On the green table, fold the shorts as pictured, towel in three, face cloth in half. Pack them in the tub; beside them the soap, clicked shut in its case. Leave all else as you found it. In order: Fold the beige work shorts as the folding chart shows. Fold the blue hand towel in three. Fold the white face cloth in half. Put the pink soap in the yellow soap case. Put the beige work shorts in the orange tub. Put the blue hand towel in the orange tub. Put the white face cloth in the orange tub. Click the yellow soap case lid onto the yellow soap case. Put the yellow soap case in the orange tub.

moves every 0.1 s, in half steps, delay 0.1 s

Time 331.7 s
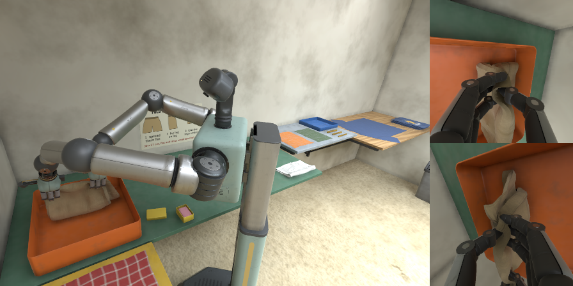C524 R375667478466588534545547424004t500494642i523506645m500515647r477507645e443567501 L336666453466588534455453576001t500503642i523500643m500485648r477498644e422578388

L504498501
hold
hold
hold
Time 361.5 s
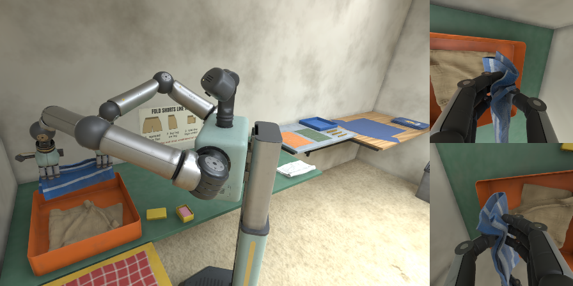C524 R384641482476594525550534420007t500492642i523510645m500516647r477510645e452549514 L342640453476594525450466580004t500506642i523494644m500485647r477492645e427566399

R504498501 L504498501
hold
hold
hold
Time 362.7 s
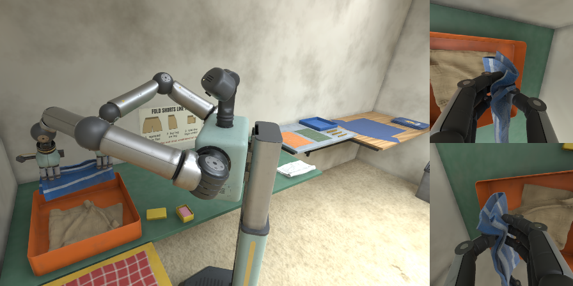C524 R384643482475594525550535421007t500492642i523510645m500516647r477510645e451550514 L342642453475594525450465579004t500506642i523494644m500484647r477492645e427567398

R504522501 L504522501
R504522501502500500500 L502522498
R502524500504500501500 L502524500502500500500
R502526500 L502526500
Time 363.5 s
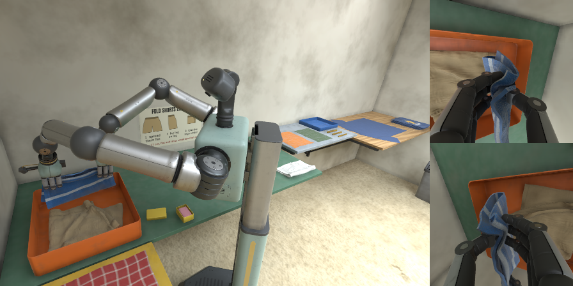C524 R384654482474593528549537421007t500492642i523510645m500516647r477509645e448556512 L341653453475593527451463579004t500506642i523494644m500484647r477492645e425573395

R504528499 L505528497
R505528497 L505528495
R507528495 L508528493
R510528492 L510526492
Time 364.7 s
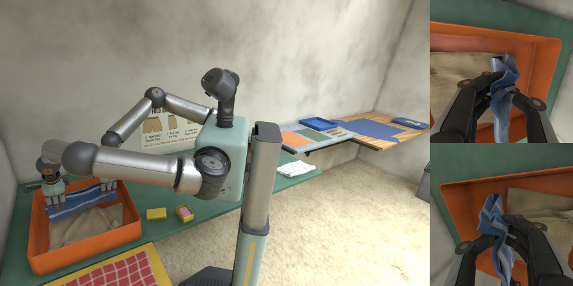C524 R390670473476593527550536421007t500492642i523510645m500516647r477509645e444565506 L347669444476593527451465579004t500506642i523495644m500484647r477492645e424579383

R517518479 L517518477499500496500
R517518479498498498500 L517518479498500498500
R516518481497498497500 L514518481498500498500
R516520483497500497500 L516518481497500497500
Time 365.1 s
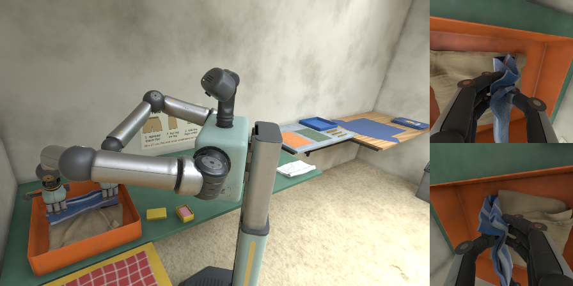C524 R393675468479594526551534421007t500492642i523510645m500516647r477509645e443569503 L351674439478594526449466579004t500506642i523495644m500484647r477492645e425580379

R516520483498500498500 L516520481497500497500
R516520483498500498500 L514520481497500497500
R516520483497500495500 L514520483
R516520483 L514520484499498496500
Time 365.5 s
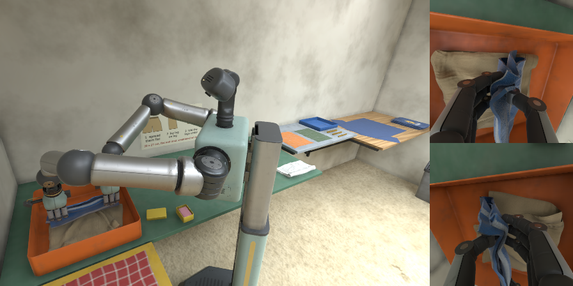C524 R396679464480595525551531420007t500492642i523510645m500516647r477509645e443572500 L353679435481595524449469580004t500506642i523495644m500484647r477492645e425582377

R516520485497498497500 L514518483497498495500
R514520484497498497500 L514516483497500497500
R514518484497500495500 L514516483497500497500
R516516485497500495500 L514516483
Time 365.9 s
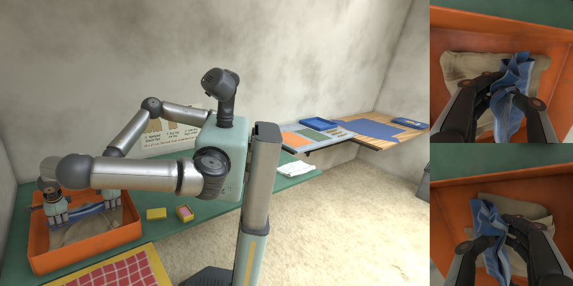C524 R399684460483596522552528420007t500492642i523510645m500516647r477509645e442576499 L356683431483596522448472581004t500506642i523495644m500484647r477492645e425583375

R516516485 L514516484497500495500
R514516484497500497500 L514516484497500495500
R513516486497500495500 L513514486497500497500
R513514486 L514514484497500497500
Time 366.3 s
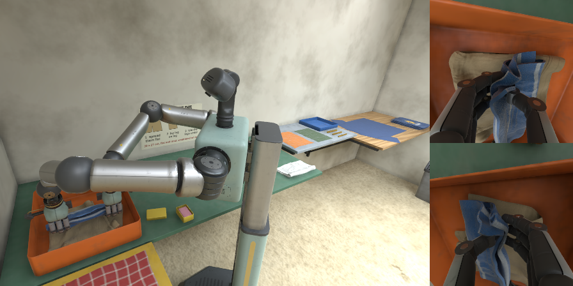C524 R401688456486597521553525419006t500492642i523510645m500516647r477509645e442579496 L358687427486597520447475581004t500506642i523495644m500484647r477492645e425585373

R513512486497500497500 L512512484m500517494
R513510486 L512510484498498498500
R513510488e497524495 L513510486497498497500
R513510488498498498500 L511508488
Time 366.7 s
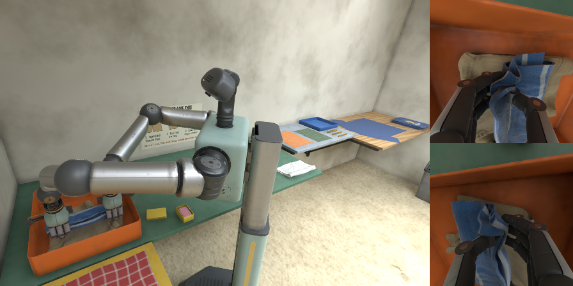C524 R404691452488597519553522418006t500492642i523510645m500516647r477509645e441581495 L361691424488597519446478581004t500506642i523495644m500484647r477492645e426586372

R509506494 L508504493
R504502499498500500500
hold
L502496500
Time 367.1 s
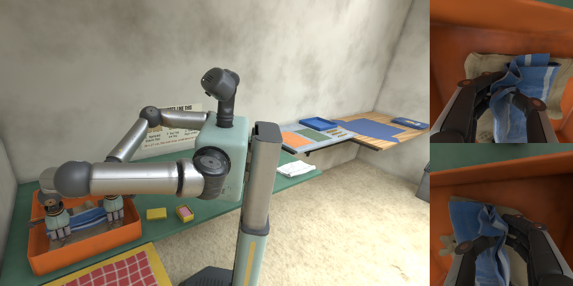C524 R405693450489598518554521418006t500492642i523510645m500516647r477509645e441584495 L362692422488598518446479582003t500506642i523495644m500484647r477492645e426586371

hold
Rt500516492m500484494r500492497 L502498500498500500500t500484492
R504500499497500497500t500510495i500495497m500488495r500495498 L502498498497500497500t500491495i500502499m500513495r500504498
R507502497493500496500t500500501i500501500m500494498r500501500 L505496497495500497500t500501500i500497501m500507498r500499500
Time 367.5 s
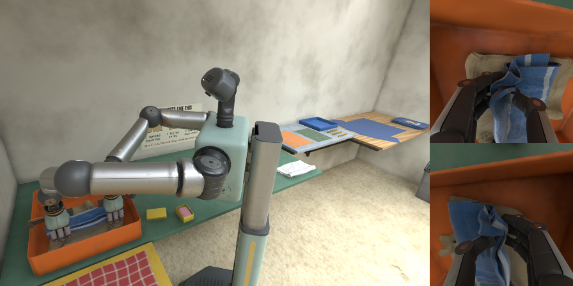C524 R405693450489598517554521418006t500492642i523510645m500516647r477510645e441584495 L362692422489598517446480582004t500505642i523494644m500484648r477492645e426586371

R507500497491500496500t500489503i500508501m500501499r500508501 L505496495493500496500t500512503i500490502m500500499r500492501
R507498497493500494500t500491503i500504501m500498499r500505501 L507496495491500494500t500509503i500492503m500503499r500495501
R508498493493500494500t500487503i500507501m500501499r500507501 L508496493491500494500t500513504i500489503m500500499r500492501e493510523
R508498491491500494500t500492502i500503500m500499499r500502501 L508498493491500494500i500494501m500500499r500497500e494512519
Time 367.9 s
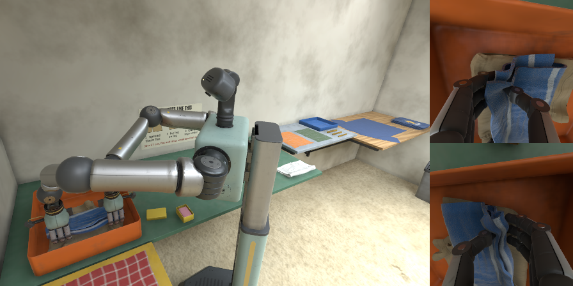C524 R406694449493599512554514417015t500485644i523515646m500517647r477516646e440585498 L363692420492599511446486583011t500514644i523487646m500485647r477486646e425586374

R508496491489500494500t500490501i500505500m500503499r500504500 L510500492491500494500t500511501i500495500m500496499r500495500
R508496491489500494500t500497500i500501500m500501500r500501500 L510496492489500494500t500502500i500500499m500499500r500499500
R510494490489500494500t500497499i500504500m500505500r500504500 L512494490487500493500t500502499i500497500m500496500r500497500
R513494486487500493500t500501499i500502500m500503500r500502500 L513492486487500493500t500499499i500498500
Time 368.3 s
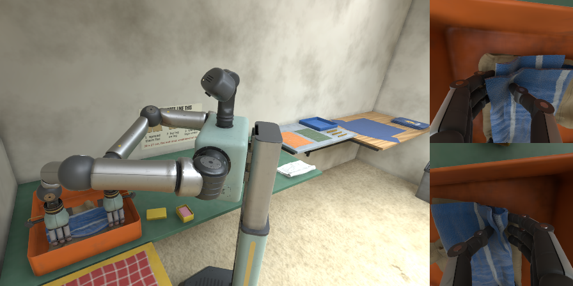C524 R407693447497600504555505416025t500476646i523519647m500519646r477519647e440586501 L364692418497600504445495583021t500522646i523482647m500483646r477482646e424586378

R516494483489500494500t500498499i500505500m500505500r500505500 L514492484489500494500t500503499i500495500m500494500r500495500e496504518
R516494483491500494500t500494500i500507500m500507500r500507500 L514492481491500494500t500507500i500493500m500492500r500492500e497504512
R517494479r500507500 L517494477495500495500t500508500i500492500m500492500r500492500e500500502
R517494479497500497500m500505500 L517492479497500497500m500494500e501498494
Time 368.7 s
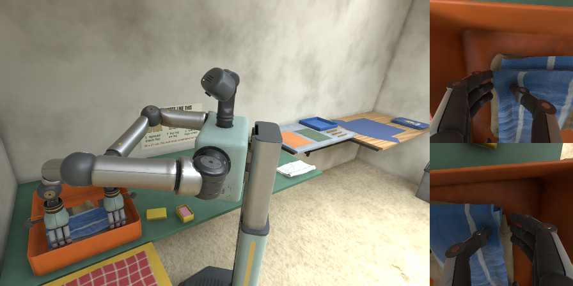C524 R410692443502600497555497416033t500474645i523525647m500525646r477525647e439586504 L367691414502600497445503584031t500525645i523477647m500477646r477477647e424586381

R516490481 L516490481
R513484486i500501500 L513484486t500501500i500499500m500499500
R508476493t500498500i500502500m500502500r500502500 L510476492t500502500i500498500m500498500r500498500
R504468499502500502500 L507468497502500502500
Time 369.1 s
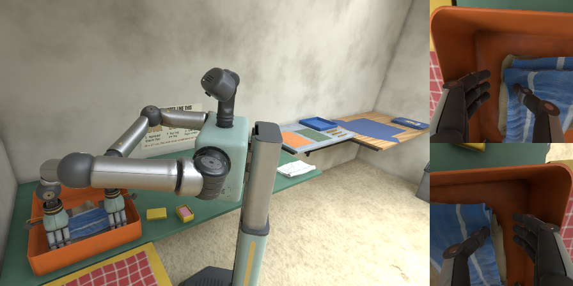C524 R413690438503600496555495416040t500470645i523528647m500528646r477528647e440586503 L370688410503600496445505583039t500529645i523472647m500472646r477472647e425584377

R500456508505500503500t500497500i500503500m500503500r500503500 L501456506505500503500t500503500i500497500m500497500r500497500
R495444513507500506500t500499500i500501500m500501500r500501500 L493444513507500504500t500501500i500499500m500499500r500499500
R489436522509500506500t500496500i500504500m500504500r500503500 L487434524509500506500t500504500i500496500m500496500r500496500
R483430533511500506500t500498500i500501500m500501500r500501500 L483428533510500508500t500502500i500499500m500499500r500499500
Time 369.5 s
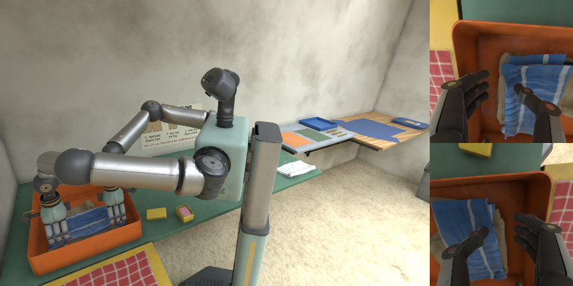C524 R412680440499600500555500416044t500468645i523530647m500530646r477530647e440580503 L369678411500600500445500584043t500531645i523470647m500470646r477470647e426579373

R477430542513500507500t500495500i500505500m500504500r500505500e515446499 L477428540510500508500t500505500i500496500m500495500r500495500
R475436542511500506500r500504500e520436494 L477438542511500506500i500496500
R486460528507500506500m500503500e516456493 L485462530
Re506486493 Li500498500
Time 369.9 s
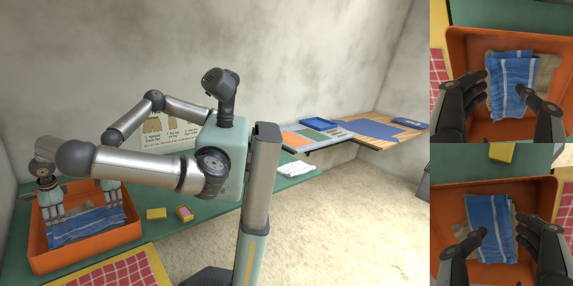C524 R406666448495600508554510417051t500465645i523534647m500533646r477534647e444568503 L363664420495600508445490583051t500535645i523466647m500466646r477466647e428573374

R502500502
hold
L504498501
hold
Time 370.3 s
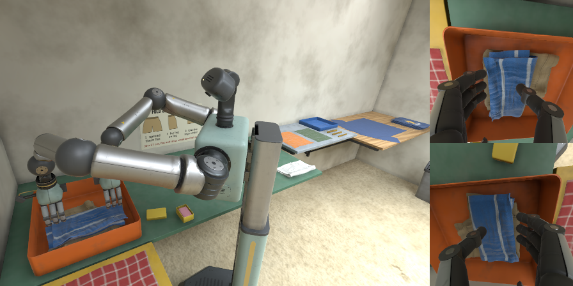C524 R406666449494599509555511417053t500464645i523535647m500534646r477535647e444565503 L363664420495600508445490583053t500536645i523465647m500465646r477465647e428572375

R505498505 L505496503
R505498505 L505496505
hold
L503498503
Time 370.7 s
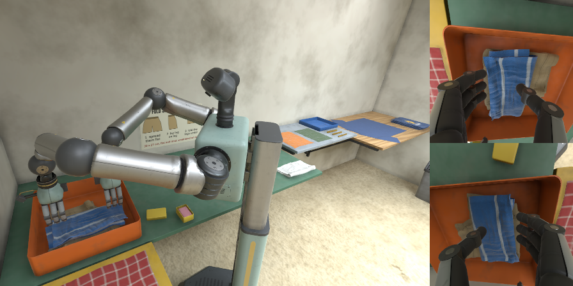C524 R406665449494599509554511417053t500464645i523535647m500534646r477535647e444565503 L363664421495599508445490583053t500536645i523465647m500465646r477465647e428572375

hold
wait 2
B497497498
B493493495
B489489491
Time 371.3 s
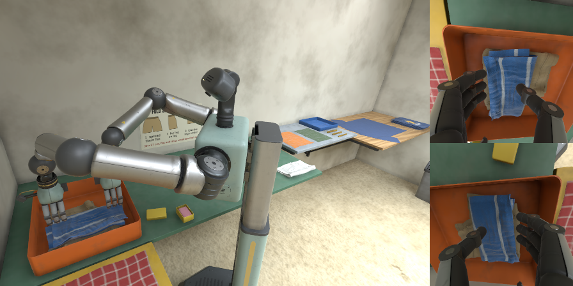C524 R406666449494599509554511417053t500464645i523535647m500534646r477535647e445565504 L364664421495599509446490583053t500536645i523465647m500465646r477465647e428572375

L507492506500500502500 B486485488
B481481484
L503498503 B477477482
R503498503 B474473479
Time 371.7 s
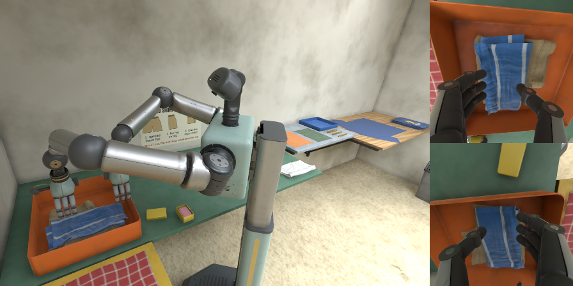C524 R413665459494599509551511415053t500464645i523535647m500534646r477535647e454565512 L370664432495599509448490585053t500536645i523465647m500465646r477465647e432572384

B470469475
B466467472
B463464470
B461461468
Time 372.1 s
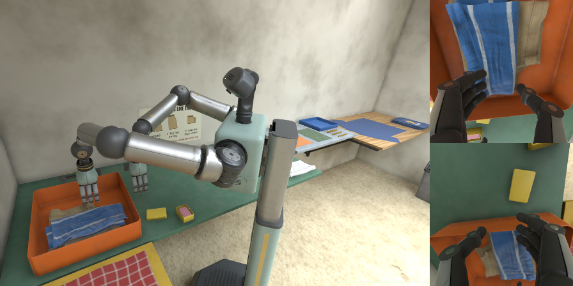C524 R429666479495599509545510411053t500464645i523535647m500534646r477535647e473565529 L383664455495599509455490589053t500536645i523465647m500465646r477465647e442572402

B457458466
B455456464
B453454462
B451453461
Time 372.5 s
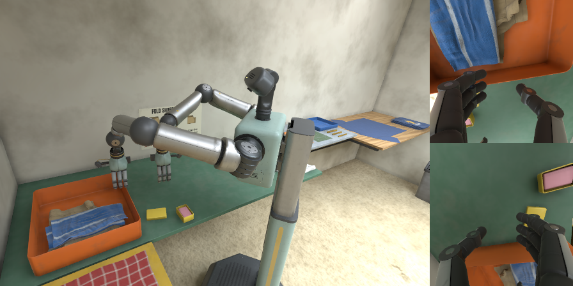C524 R453666504496599510536510407053t500464645i523535647m500534646r477535647e502565549 L405664485496599510464490593053t500536645i523465647m500465646r477465647e459572426

B450452460
B449450459
B448449458
B447449457
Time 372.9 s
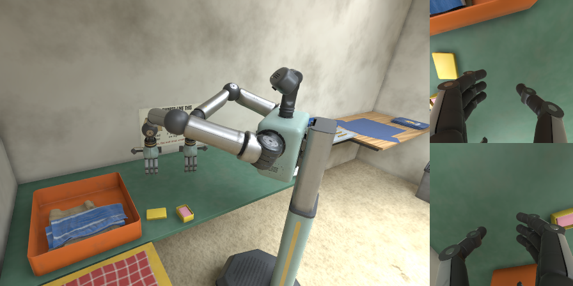C524 R485665531497599510524511404053t500464645i523535647m500534646r477535647e539565570 L435664518497599510476490596053t500536645i523465647m500465646r477465647e481572453

B447449457
B447448457
B448449458
B448450458
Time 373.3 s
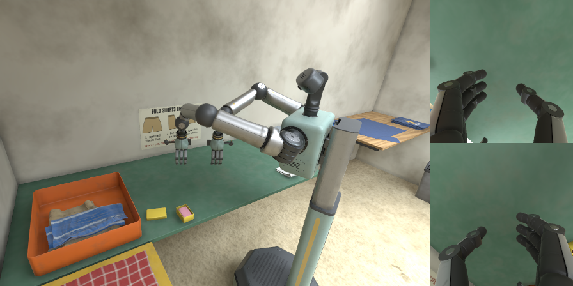C524 R522665555499599510511510401053t500464645i523535647m500534646r477535647e581565586 L471664549499599510488490599053t500536645i523465647m500465646r477465647e508572478

B449452460
B451452461
B453454462
B455457464
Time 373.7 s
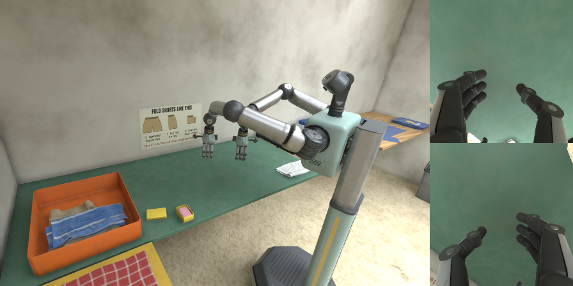C524 R561665573500599510499510401053t500464645i523535647m500534646r477535647e622565597 L509664573500599510501490599053t500536645i523465647m500465646r477465647e537572499

B458459466
B461461468
B464464470
B466467472
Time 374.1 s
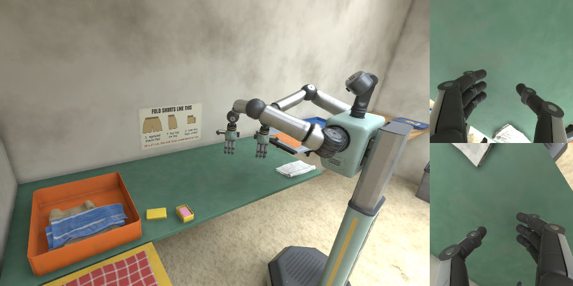C524 R595665585501599510489510401053t500464645i523535647m500534646r477535647e658565602 L544664590501599510511490599053t500536645i523465647m500465646r477465647e563572513

B470470476
B474473479
B478477482
B482482484
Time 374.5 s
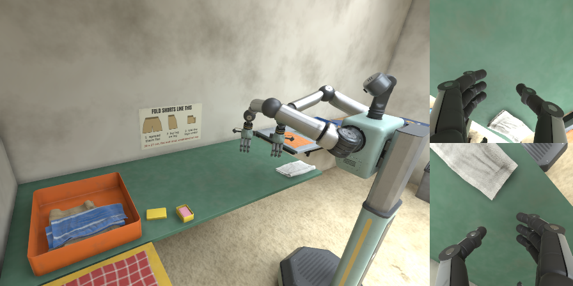C524 R620665591502599510481510402053t500464645i523535647m500534646r477535647e685565603 L570663600502599510519490598053t500536645i523465647m500465646r477465647e583572522

B485485487
B489489491
B493493495
hold
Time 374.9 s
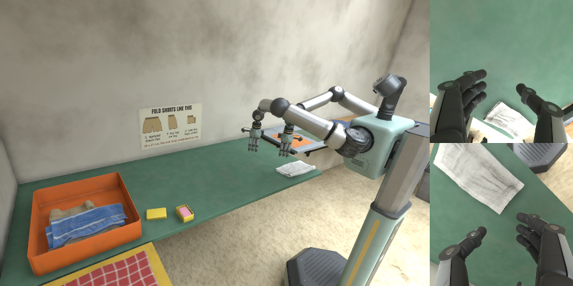C524 R633665593502599510477510403053t500464645i523535647m500534646r477535647e698565603 L583664605502599510522490597053t500536645i523465647m500465646r477465647e594572526

hold
hold
hold
hold
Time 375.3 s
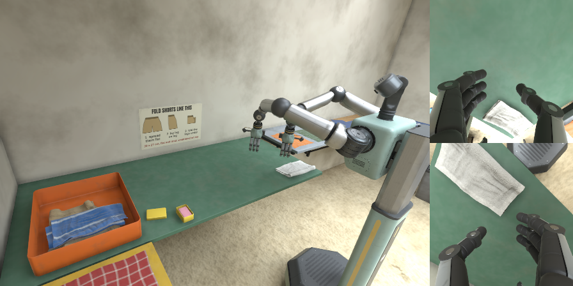C524 R634666593502599510477510403053t500464645i523535647m500534646r477535647e699565603 L583664605502599510523490597053t500536645i523465647m500465646r477465647e595572526

hold
hold
hold
R523502505500492500500 L524502491500492500500
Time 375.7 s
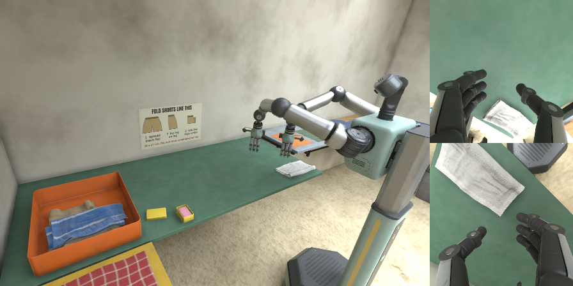C524 R634665593502599510477511403053t500464645i523535647m500534646r477535647e700565603 L584664605502599510523490597053t500536645i523465647m500465646r477465647e594572526

R547504510500484500500 L549504482500484500500
R561502513500478500500 L564504477500478500500
R567504512500476500500 L571504476500476500500
R568508515500474500500 L575508473500476500500
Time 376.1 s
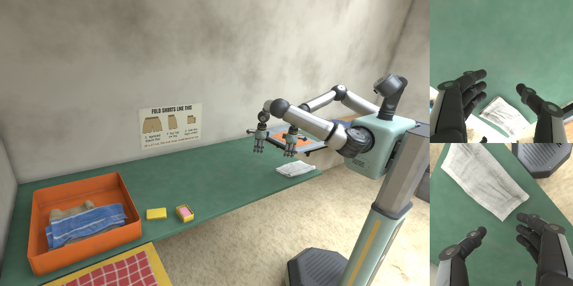C524 R642666595501599510487511401053t500464645i523535647m500534646r477535647e706563608 L592665602501599510513490599053t500536645i523465647m500465646r477465647e593572523

R570510517500474500500 L576510471500474500500
R572510517500474500500e554490534 L580512472500472500500
R574512516500472500500e556490533 L582514472500472500500
R576514516500472500500e556496533 L584516471500472500500
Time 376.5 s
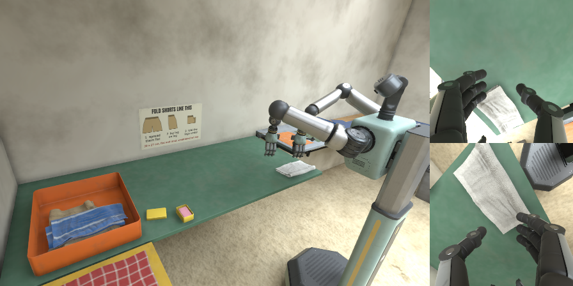C524 R656668599499599511507511401053t500464645i523535647m500534646r477535647e717561617 L608667596499599510493490599053t500536645i523465647m500465646r477465647e591574521

R574516518498474500500e557500531 L582516471500474500500
R570518517498474500500 L580518472500474500500e513502525
R566518516500474500500 L575522473498474500500e520490531
R562520515500476498500 L571522474498476498500e523492534
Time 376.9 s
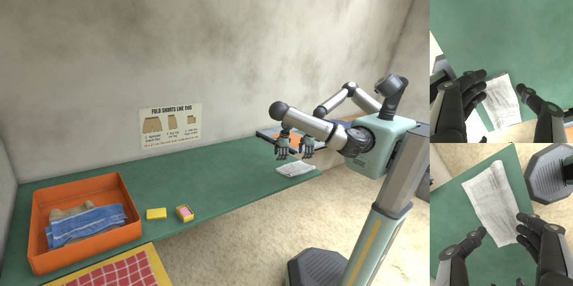C524 R672672602497600509527510404053t500464645i523535647m500534646r477535647e730560623 L625671590497599510473490596053t500536645i523465647m500465646r477465647e592576524

R558522515500480498500 L567524475500478498500
R551522511500482500500 L558522478500480500500
R545524510498484500500 L554524479498484500500
R539522508498486500500 L547524481500486500500
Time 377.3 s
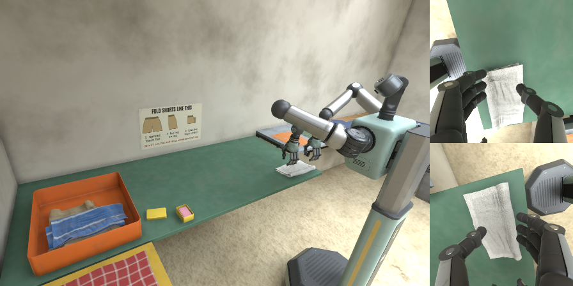C524 R684677606496600509542510410053t500464645i523535647m500534646r477535647e741562628 L640677585495600509457490590053t500536645i523465647m500465646r477465647e596576531

R533522507500488500500 L540524484500488498500
R525522505500490498500e519526514 L532522486500490498500
R520520504500492498500e519536516 L525522489500492500500
R516520501500494500500e517532514 L521522490500494500500
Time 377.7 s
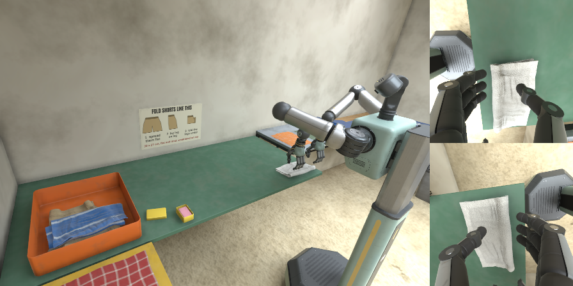C524 R692682607495600507551509414053t500464645i523535647m500534646r477535647e747566631 L648682582495600508449491586053t500536645i523465647m500465646r477465647e599580536

R514518501500494500500 L518518492500496500500
R510516500 L512516492500496500500
R506516499 L508516493
R504514499 L505514497
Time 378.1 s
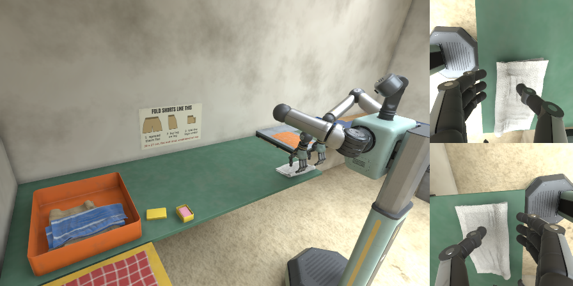C524 R695687608495600507554508416053t500464645i523535647m500534646r477535647e750571633 L652687581495600507446491584053t500536645i523465647m500465646r477465647e601583539

R502510498e505522507 L502512498
R500506498
hold
R500498498
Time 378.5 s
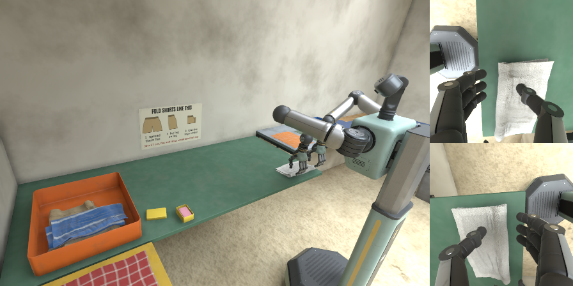C524 R695689608495600507554508416053t500464645i523535647m500534646r477535647e750575634 L653689580495600507446491583053t500536645i523465647m500465646r477465647e602585540

hold
R500498498500498500500
hold
L500500498
L498500498
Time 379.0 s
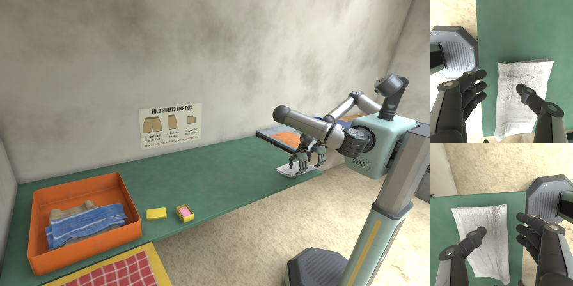C524 R695689608495600507555508417053t500464645i523535647m500534646r477535647e750575634 L653689580495600507446491583053t500536645i523465647m500465646r477465647e602585540

L498500498
hold
hold
R500504498t500501500i500499500r500499500 L500504498i500501500m500501500r500501500
R500510498t500502500i500498500m500498500r500498500 L500512500498500500500t500498500i500502500r500502500
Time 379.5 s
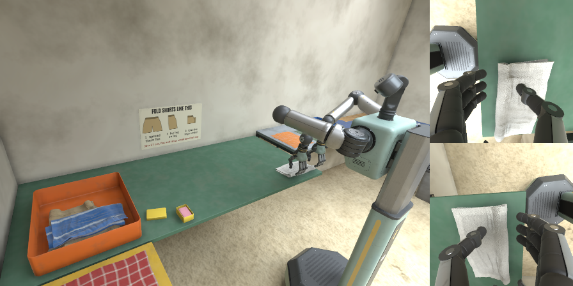C524 R695689608495600507555508417053t500464645i523535647m500534646r477535647e750575634 L652690580495600507446491583053t500536645i523465647m500465646r477465647e601585540

R499518496t500503500m500499500 L498520502t500497500r500501500
R499526496t500508498i500496499m500496499r500496499 L498524502t500492499i500504500m500504500r500504500
R498530498498500500500t500502500i500498500m500498500r500498500e495536505 L498528502500500498500t500498500i500502500m500503500r500502500
R500532498t500505499i500497500m500497500r500497500e506548509 L500528502t500495499i500503500m500503500r500503500
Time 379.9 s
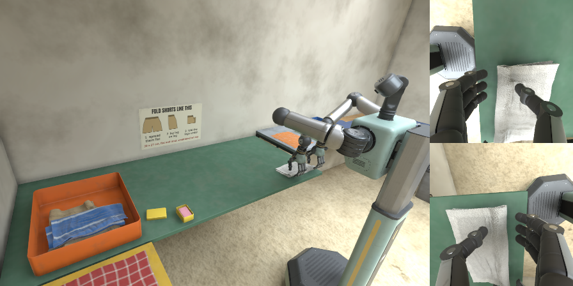C524 R695694608495600507555508417047t500468644i523532646m500532646r477532646e749578635 L652694581495600506446492583047t500532645i523468647m500467646r477467647e602588541

R500530498t500499501i500499501m500499501r500499501e503544507 L500528502t500501500i500501500m500501500r500501500
R500528498500500500500i500499500e495530503 L500526500498500500500
R500522498 L500520498
R501516496 L500514498
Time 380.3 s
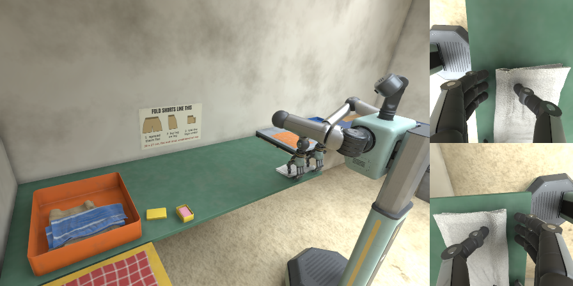C524 R695701608496600506555507417046t500468645i523531647m500531647r477531647e749586636 L651701582496600505445493584045t500531644i523469647m500469646r477469647e602592542

hold
R500506498i500501500r500501500 Lt500502501
Rm500501500 Li500499500
hold
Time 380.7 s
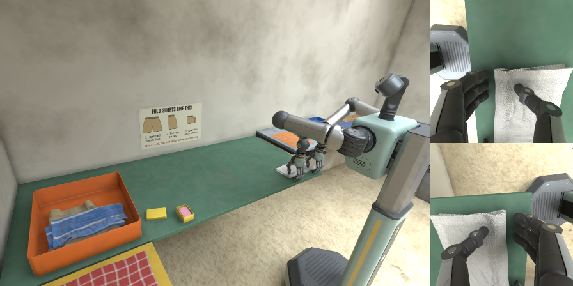C524 R695702608496600506555507417045t500467645i523530646m500530647r477530647e749587636 L651701581496600505445493584045t500532645i523470646m500469646r477469646e602593542

hold
Rm500501500 Lr500499501
Rt500502500i500499500m500499500r500499500 Lt500499500i500501500m500501500r500501500
R498506500t500503499 L498506500t500498500
R498506502t500508499i500497500m500497500r500496500 L498506502t500493499i500503500m500503500r500503500
R497506503t500515496i500493499m500492499r500492499 L497506503t500485497i500507499m500507499r500507499
R497506503t500517495i500491498m500491498r500491498 L497506503t500484496i500509499m500509499r500509499
